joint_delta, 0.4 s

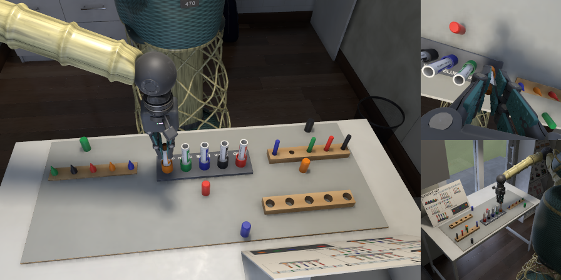R joints 113 49 59 120 97 71 -103, 634 -195 133, 0 0 -100, -20 -98 0, 11. Torso joints 661. Camera 1170 -268 781, -61 22 -76, 32 95 2

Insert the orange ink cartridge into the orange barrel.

R500500500500500500500519
